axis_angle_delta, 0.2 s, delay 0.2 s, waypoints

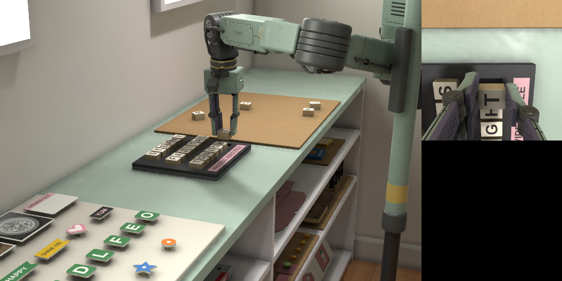R 508 312 62, 3 -6 -100, -82 -57 1, 29. Base. Camera -855 1239 547, 80 -52 -30, -54 -84 0

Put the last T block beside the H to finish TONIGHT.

position: 0.0 0.0 -1.8; rotation: 0.05 0.06 -1.00 0.2; gripper: 0.0
base: 0.0 0.0 0.0
